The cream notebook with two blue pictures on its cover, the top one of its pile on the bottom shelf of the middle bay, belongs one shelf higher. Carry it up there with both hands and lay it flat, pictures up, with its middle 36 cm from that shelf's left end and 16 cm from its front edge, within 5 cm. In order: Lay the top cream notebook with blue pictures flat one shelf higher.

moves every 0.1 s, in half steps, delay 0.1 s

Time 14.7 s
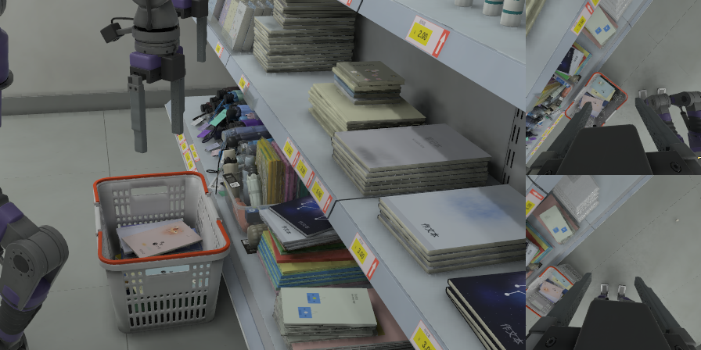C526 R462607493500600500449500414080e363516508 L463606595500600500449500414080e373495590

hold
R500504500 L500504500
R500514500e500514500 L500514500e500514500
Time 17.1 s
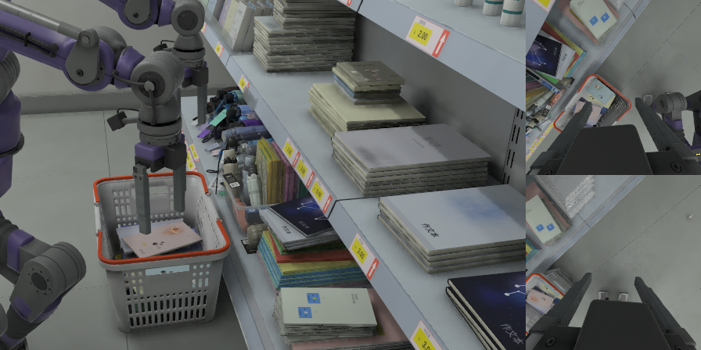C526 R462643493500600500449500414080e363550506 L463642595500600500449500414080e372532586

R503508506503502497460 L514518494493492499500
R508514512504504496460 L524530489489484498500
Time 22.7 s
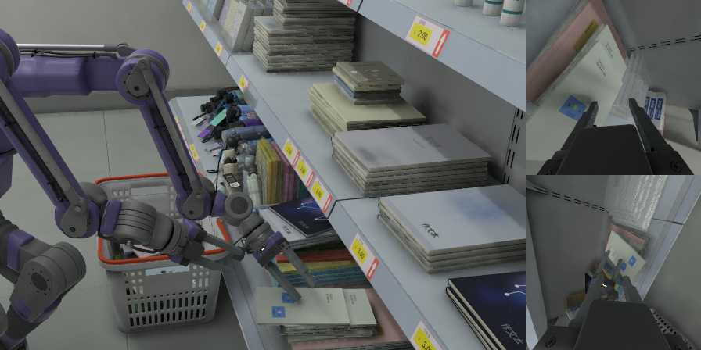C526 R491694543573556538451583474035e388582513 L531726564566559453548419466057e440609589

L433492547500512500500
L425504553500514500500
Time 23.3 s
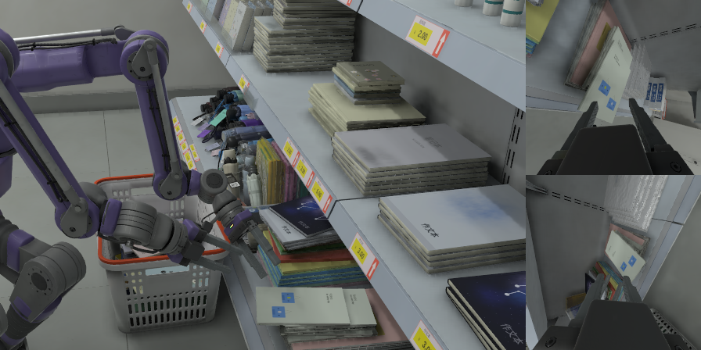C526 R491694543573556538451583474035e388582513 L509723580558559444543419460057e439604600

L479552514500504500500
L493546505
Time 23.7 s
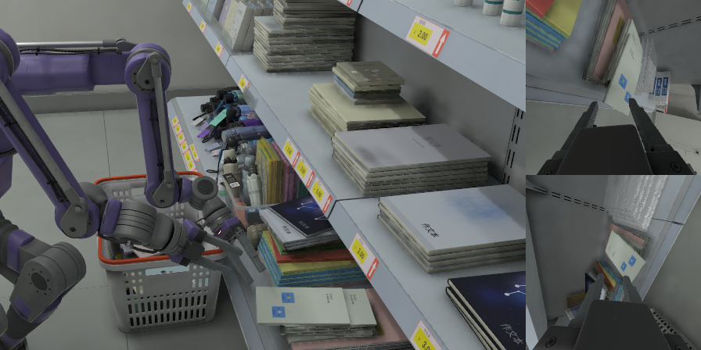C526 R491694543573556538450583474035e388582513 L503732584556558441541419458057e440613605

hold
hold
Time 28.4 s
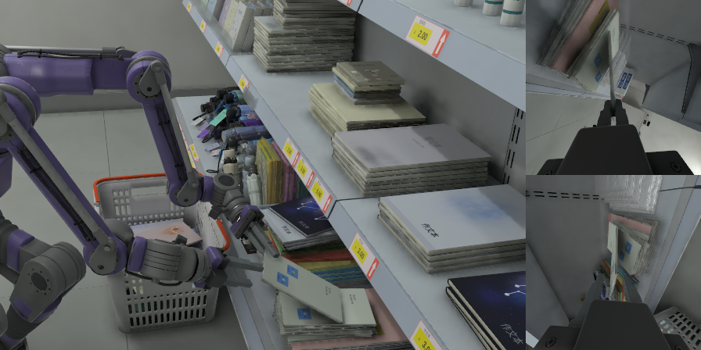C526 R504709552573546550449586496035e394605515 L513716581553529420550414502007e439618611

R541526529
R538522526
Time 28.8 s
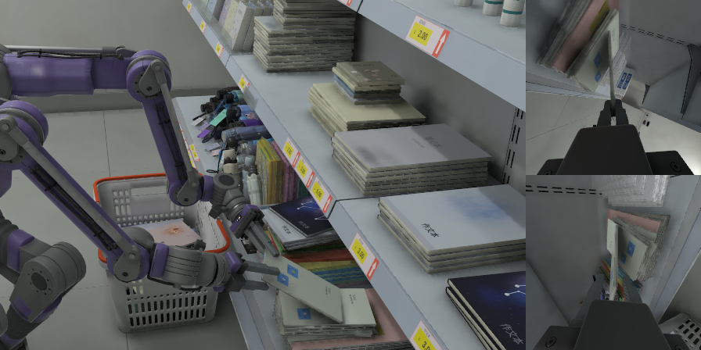C526 R513715558573545551449586497035e395618519 L513716581553529420551414502007e439618611

R509504505
hold
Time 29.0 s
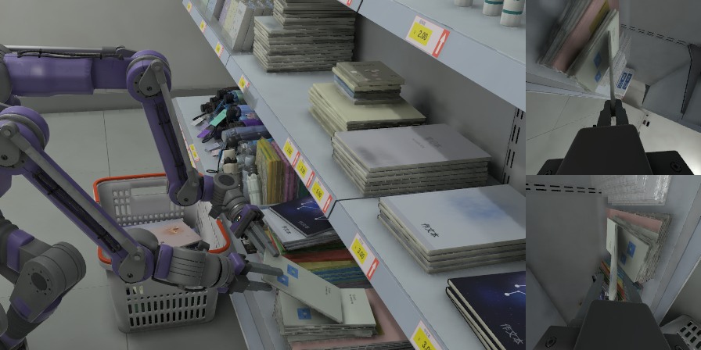C526 R514716559573545551449586497035e395620520 L513716581553529420551414502007e439618611

R500500500
hold
R500500500500500500466
hold
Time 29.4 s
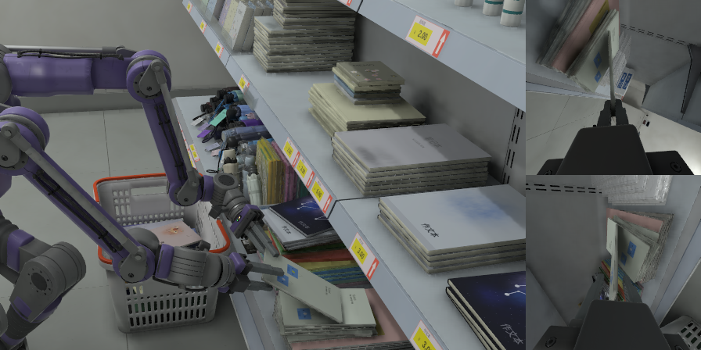C526 R514716559573545551449586497035e395620520 L513716581553529420551414502007e439618611

hold
hold
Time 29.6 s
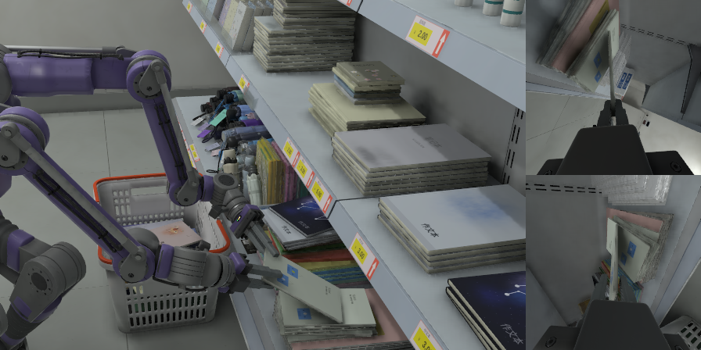C526 R514716559573545551449586497009e395620520 L513716581553529420551414502007e439618611

hold
hold
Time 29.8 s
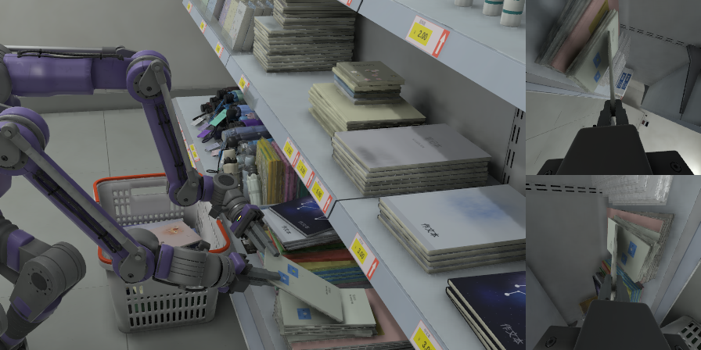C526 R514716559574545551450586497007e395620520 L513716581553528420551414503007e439618611

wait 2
L497502500
R494494503500500503500 L493494502
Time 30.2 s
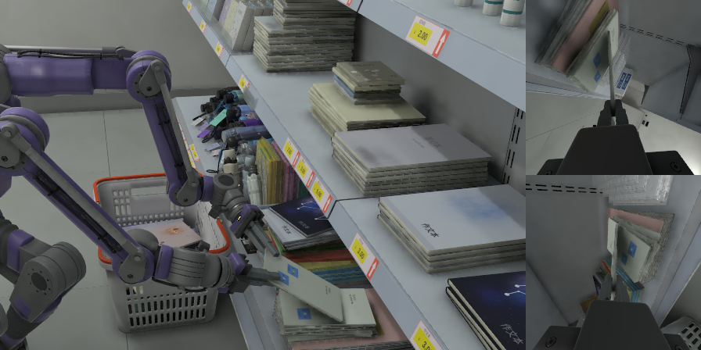C526 R514716559574544551450587497007e395620520 L513716581553529420550414503007e439618611

R488482508 L486482506503500503500
R478464515501498501500 L477462514504498501500
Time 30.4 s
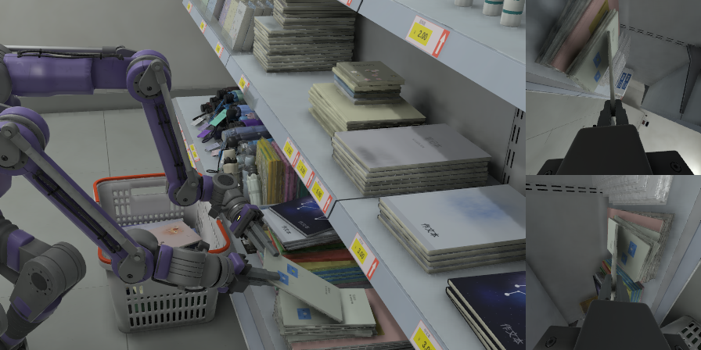C526 R513715559573545551449586497007e395617520 L512715582553529420551414502007e439615611

R468448520504498498500 L467446521504498501500
R460434526506498500500 L459430525507498501500
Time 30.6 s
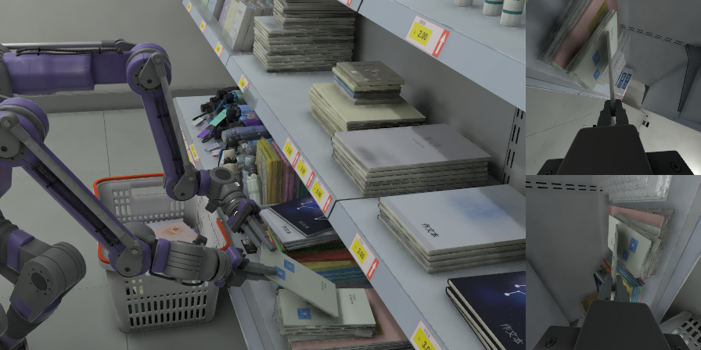C526 R511712560573545552449586498007e395614520 L510712583553530421551414502007e439612612

R455424529506498500500 L453420528507498501500
R452422529506498500500 L451416531507498501500
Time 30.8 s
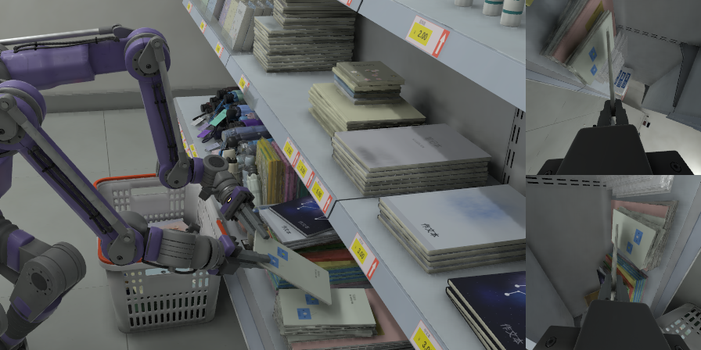C526 R507705563572544553448586499007e395606520 L506704586554532422552414500007e438603612

R451422531506498500500 L451418531506498500500
R452422529506498500500 L451418531504498501500
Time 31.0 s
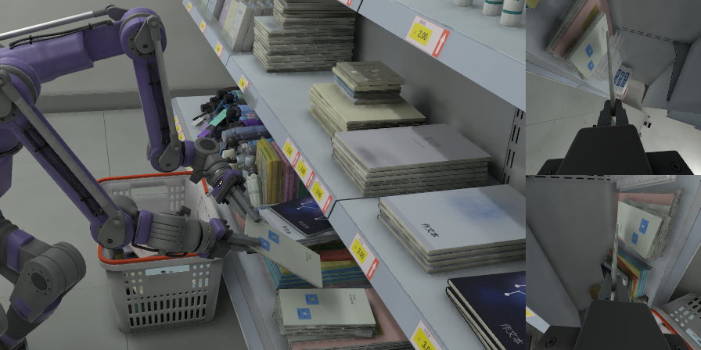C526 R500694567572543555448585501007e392591521 L499693590554535424552415498007e434587614

R451422531506496500500 L449418532504496501500
R449424532507496498500 L446420532506496500500
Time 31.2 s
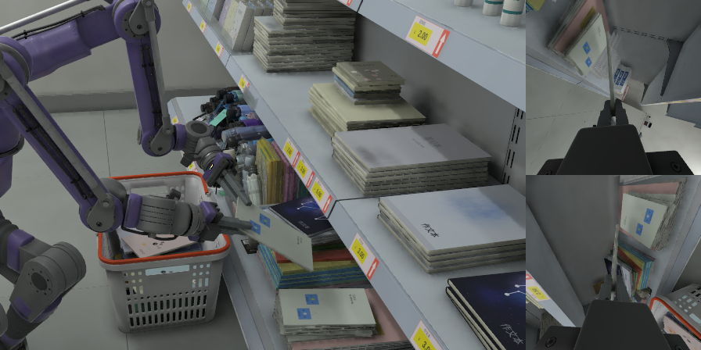C526 R494685571571542556448585502007e389582521 L493684593555537425553415497007e429577615

R448424531506496497500 L446420532504496498500
R446424532503494497500 L444422532504494498500
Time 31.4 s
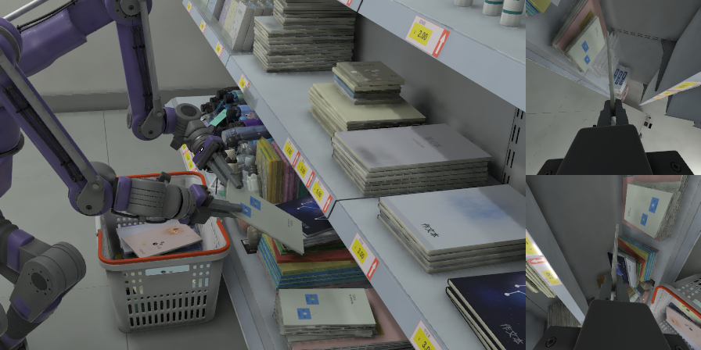C526 R490679574570541558448585504007e387579522 L489677596556538426552415496007e427572615

R445426531503494497500 L442424531504494498500
R444428532504494496500 L441426533503494497500
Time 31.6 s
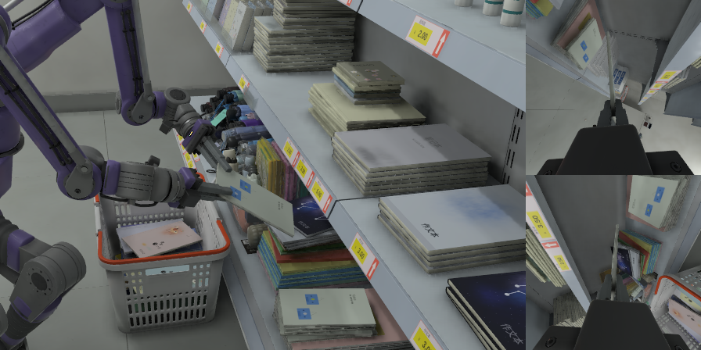C526 R484670577570540560448585504007e383571522 L482668599557539428552415495007e421564615

R444428535503492494500 L441426535501492496500
R445428537501490493500 L440426537501490493500
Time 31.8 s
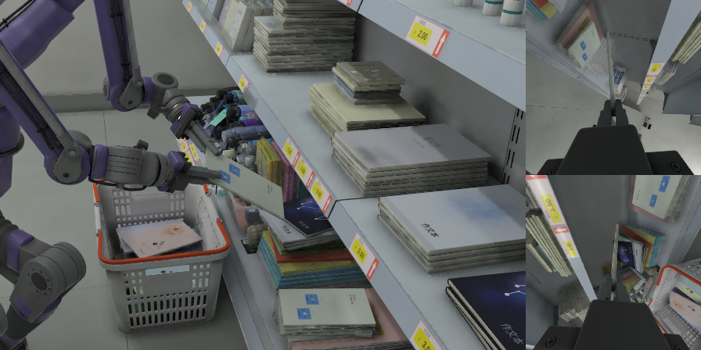C526 R477660582568538562449586504007e375560522 L474658604560539430551414496007e411553614

R444430538501490490500 L438428538501490493500
R445430542501490490500 L440430543501490490500
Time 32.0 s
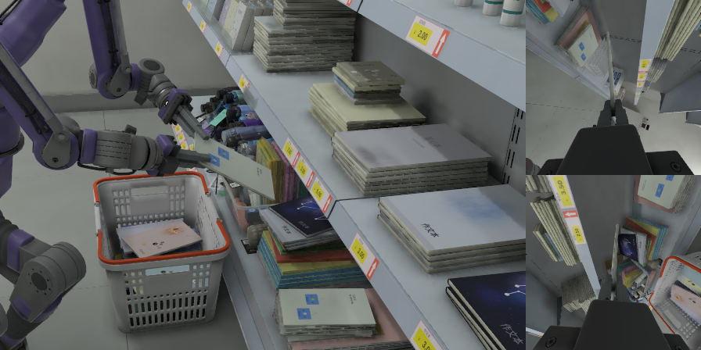C526 R472654585567536564451587502007e373557522 L469652607562538432549413497007e407550613

R450430549501488487500 L443430548501488487500
R457430556501488484500 L450432558499486486500
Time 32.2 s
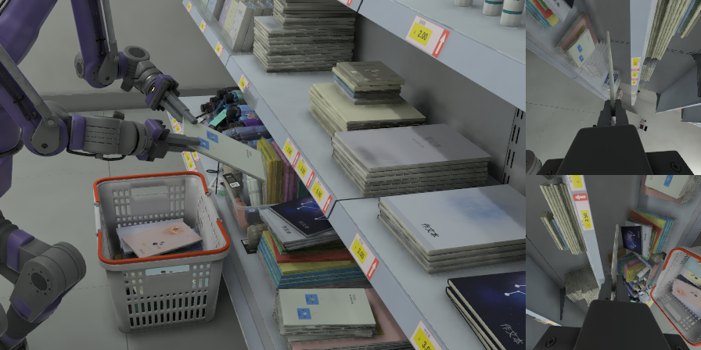C526 R466647590566534567454589501007e367552522 L462644611566536434547412498007e400544612

R466432567501488482500 L459432566499488483500
R484436577500488479500 L475440578501488482500
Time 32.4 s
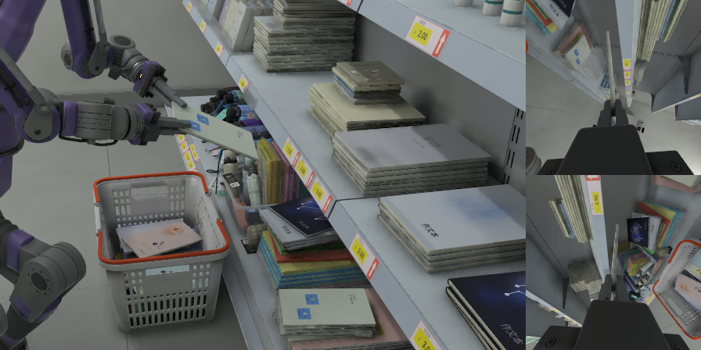C526 R460637598565529571460592499007e361547523 L455635619571532438541409500007e392539612

R498444585499488477500 L493448585500488479500
R520460591500490479500 L516464590500488479500
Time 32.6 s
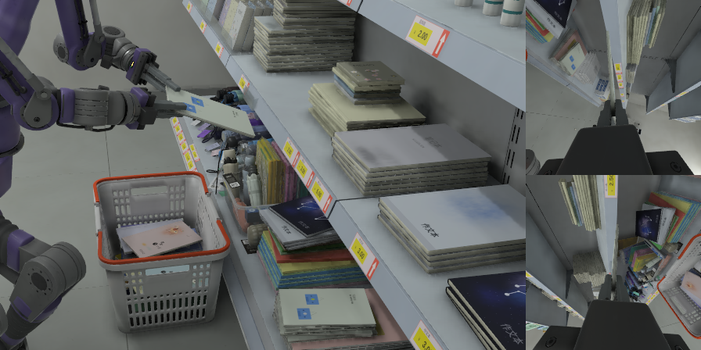C526 R459630607564524573467594497007e360546526 L452628628576526441534406502007e390539614

R536474592502492480500 L533478592501490482500
R550488588501494482500 L548494590501492484500
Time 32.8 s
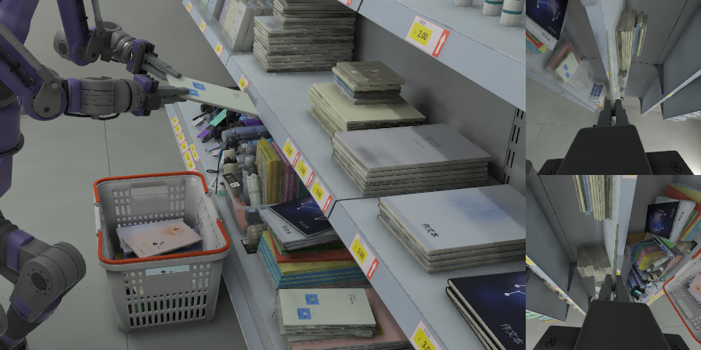C526 R460627614563520575473596497007e361547528 L453625635579522443528404502007e390540617

R559500583499496486500 L558506585499494486500
R566512579499496489500 L566516579501496490500
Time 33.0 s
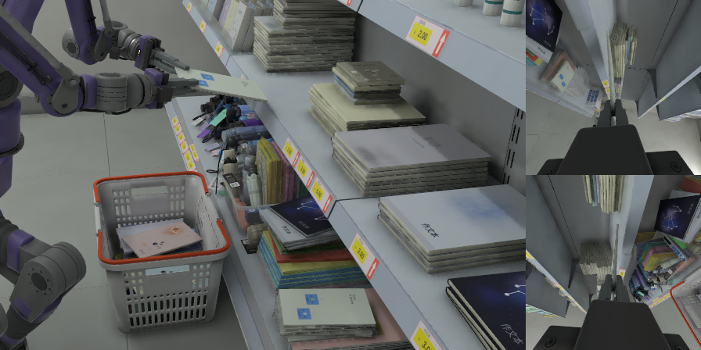C526 R467625626563516576480598496007e368554535 L460624647582515445520402503007e395545627

R570518574502496491500 L569520576502496491500
R571520570502498491500 L572524573501496493500
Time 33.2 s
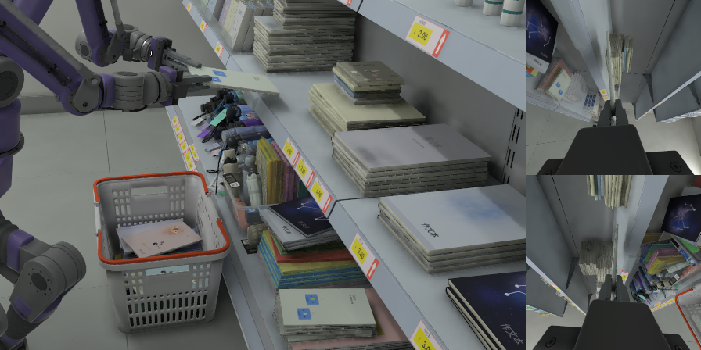C526 R473626633563514577483598496007e370557538 L465626653583513445518402503007e396548629

R571522567501498493500 L573526569500498494500
R564522558501500493500 L565526559501498496500
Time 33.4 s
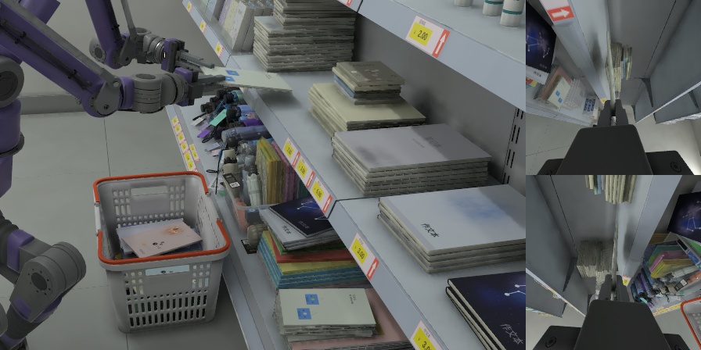C526 R481628640563512577486599496007e375564543 L473628661583510446514401503007e400553635

R555522547 L555524550501498496500
R544526537503500494500 L546526539503498494500
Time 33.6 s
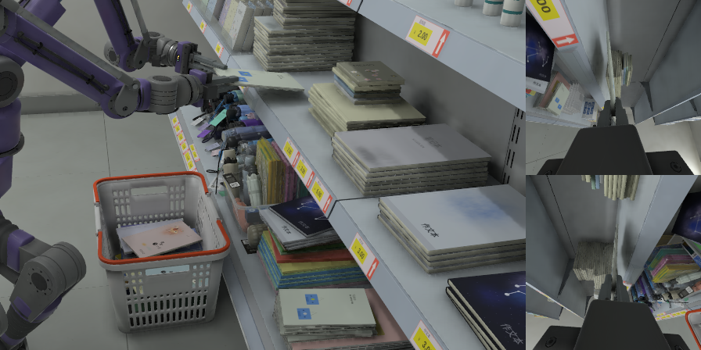C526 R488631647563511577488599495007e378572548 L480631668583508445512401503007e403559640

R535530529502500491500 L535532529503498494500
R522534517504498490500 L521536519504498493500
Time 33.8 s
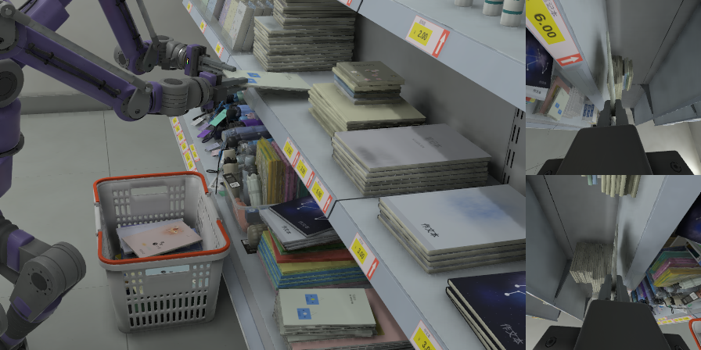C526 R494634652564509577491599496007e382582553 L486635673583506445509400503007e407567644

R510536507504498490500 L509538508504498493500
R503532500504500490500 L503534503504498493500
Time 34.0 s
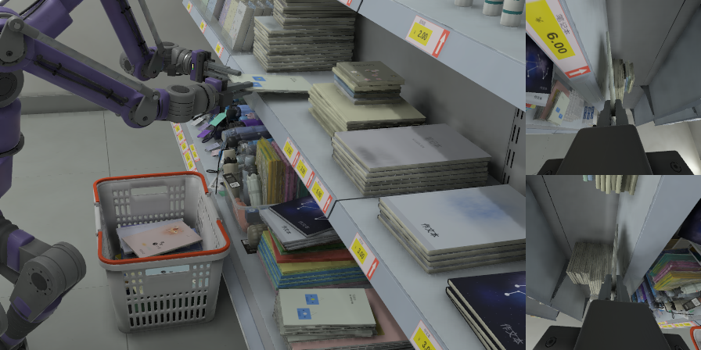C526 R496637654563507577493600496007e383585554 L488637675584504446507400503007e407569646

R501526499504500493500 L501528501503500494500
R501516499503500494500 L500518500503500497500
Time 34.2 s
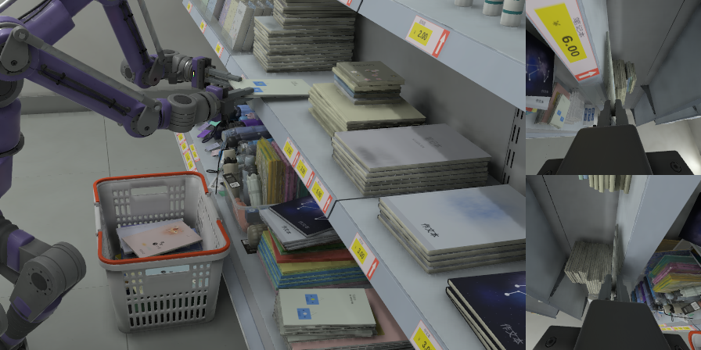C526 R496641654564504577497600497007e384591555 L488642675584501446502400502007e409574649

R500510497 L500512500
R499506499500500500500
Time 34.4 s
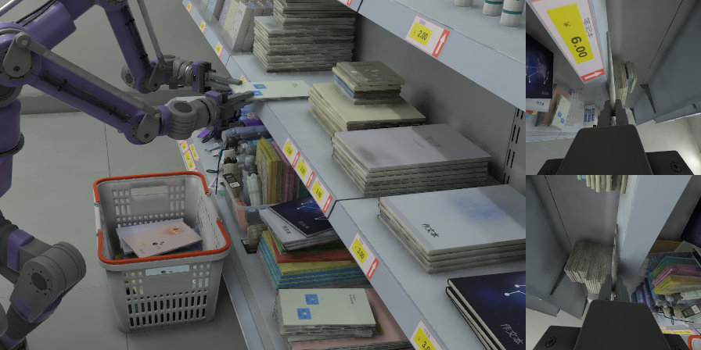C526 R496643654564501577500600498007e384592555 L489643675584500446501400501007e409575649

hold
L500504500
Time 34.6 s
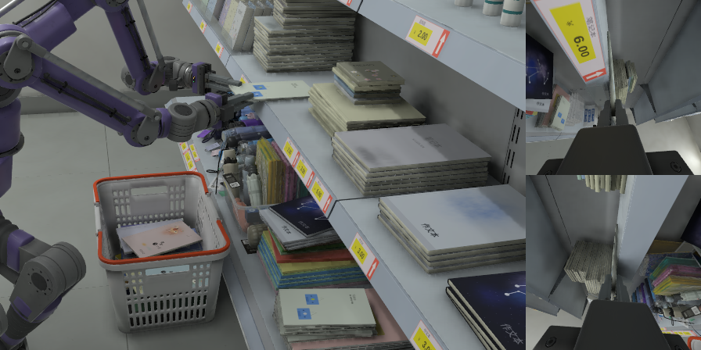C526 R496643654564501577500600499007e384592555 L488644675584500445500400501007e410576649

hold
R500502500500500500537 L500504500501498501525
hold
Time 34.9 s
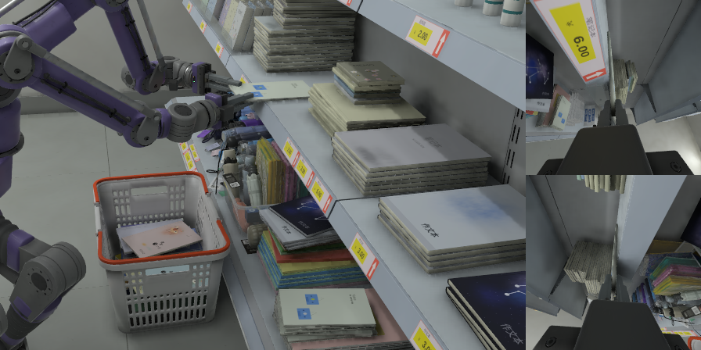C526 R496643654564501577500600499007e384592555 L488644675584500445500400501007e410576649

hold
hold
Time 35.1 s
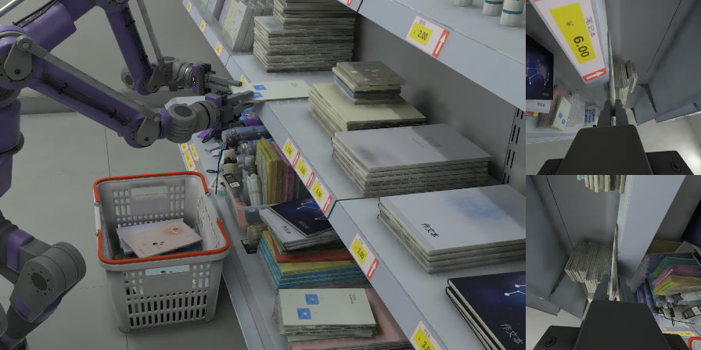C526 R496643654564500577500600499025e384593555 L489644675584500446500400500012e410576649

L500498500500500503500
hold
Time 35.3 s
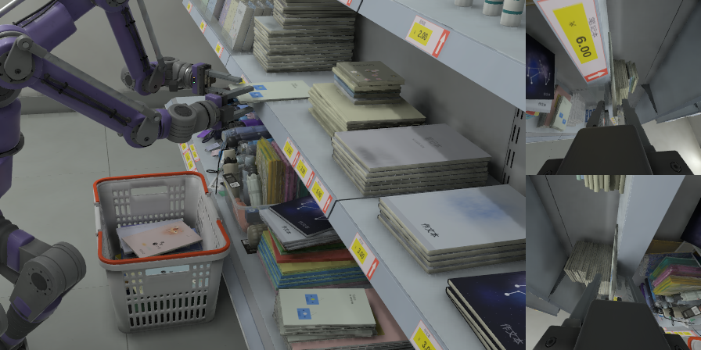C526 R496643654564501577500600499044e384592555 L489644675584501446501400500032e410575649

R499500499 L496500502
R494500492 L485500508
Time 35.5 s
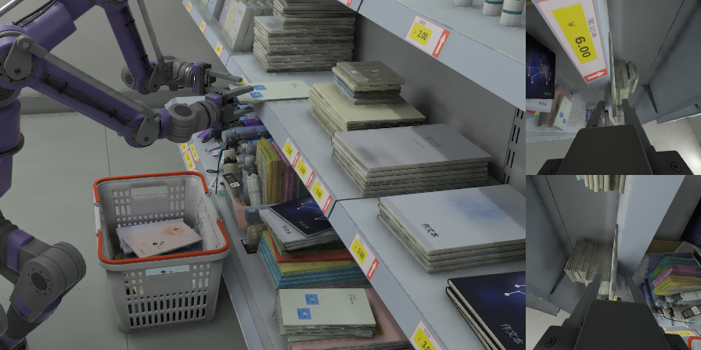C526 R496643654564501577500600499044e384592555 L489644675584501446502400500032e409575649

R486500482 L472498516
R474498469 L457496526501500501500
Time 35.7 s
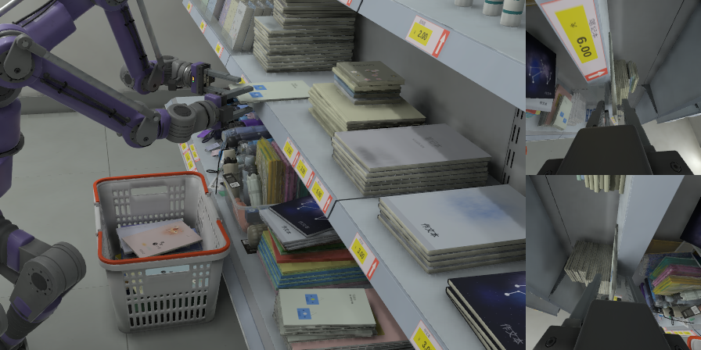C526 R496644653564501577500600499044e384592555 L487644676584501446502400500032e409575650

R464496454 L448490534503498503500
R460494442 L459462527505492510500
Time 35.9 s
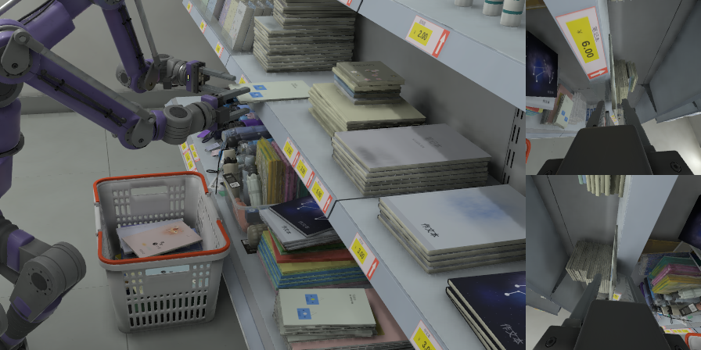C526 R493643650564501577500600499044e384588553 L483644679584502446502400500032e407575651

R464490435 L485436513507486519500
R471482428 L521436495510482525500
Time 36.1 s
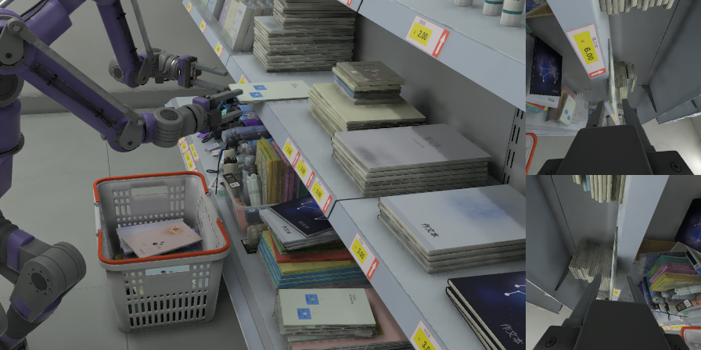C526 R489643644564501577500600499044e383583550 L478640682586505449505400498032e403570651

R476478425 L550452481511482526500
R482476424 L572472468511482524500
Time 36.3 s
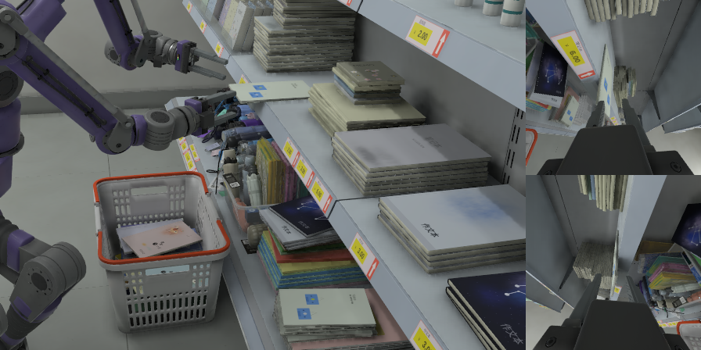C526 R484640634564501577500600499044e382575543 L481632681588518456518402494032e400556638

R485476430 L583488462511482524500
R489482450 L587494460510484522500
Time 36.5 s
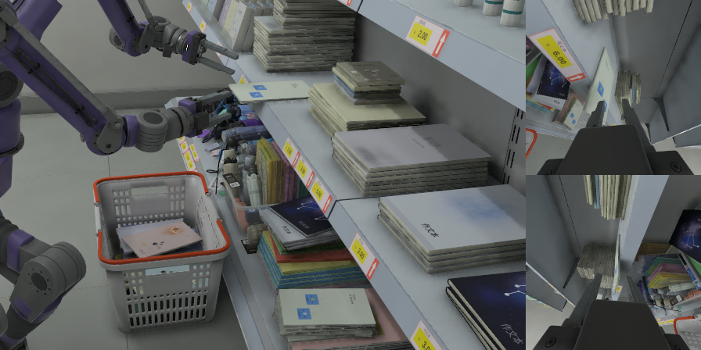C526 R483638627564501577500600499044e381572540 L487629679589526461525403492032e401553634

R493490469 L586496462510484522500
R498496487 L579508464508484521500
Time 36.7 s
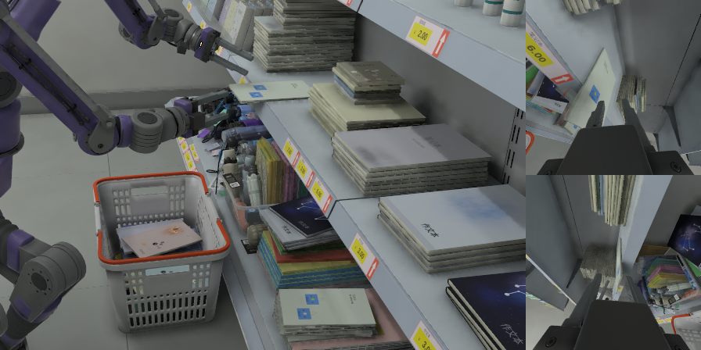C526 R481636621564501577500600499044e380569537 L497629674588535468534406490032e401549626

R501498496 L568520467508486518500
L543534479505490510500
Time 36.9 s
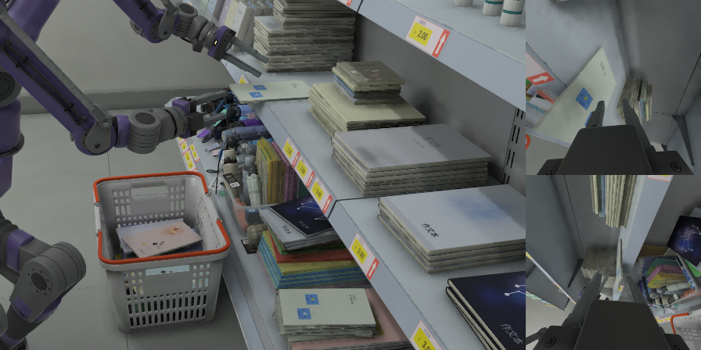C526 R481636620564501577500600499044e379568536 L506629670586543474542410489032e402547620

L518542492
L504536498500498500500
